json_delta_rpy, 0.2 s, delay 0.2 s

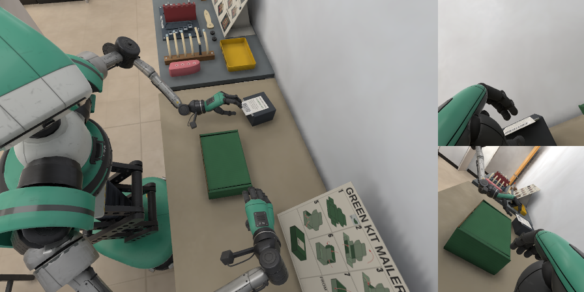R 532 -222 937, 5 34 -94, 11 93 34, 88, tips 15 -5 124, 21 98 125, 4 98 125, -13 99 121, -28 98 106. L 605 218 888, 87 -17 -47, -49 -9 -87, 32, tips 15 -24 124, 23 -71 125, 6 -71 126, -10 -40 66, -22 -39 60. Base. Camera 392 -381 1645, 12 49 -86, 98 -20 2

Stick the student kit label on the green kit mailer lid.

{"left": {"position": {"x": 17.9, "y": 3.7, "z": -5.5}, "grip": 0.35}}
